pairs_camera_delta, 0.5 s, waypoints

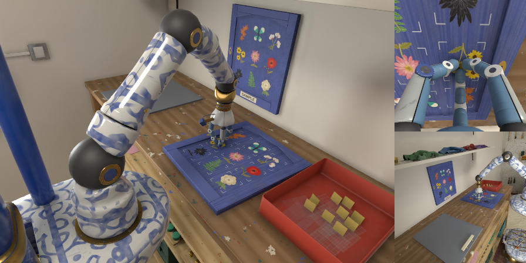R 89 39 1003, -4 84 55, -5 -55 83, 7, tips 0 -12 146, 10 5 147, -10 6 147. Base. Camera 593, 3 -85 -53

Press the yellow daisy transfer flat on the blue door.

position x=-6 y=-8 z=+3 rotation rx=-0.4 ry=+0.0 rz=+0.0 grip=+4 thumb thumb_x=+0 thumb_y=-3 thumb_z=+2 index index_x=+0 index_y=+0 index_z=+0 middle middle_x=-1 middle_y=+0 middle_z=+1 | base forward=+0 left=+0 turn_left=+0.0
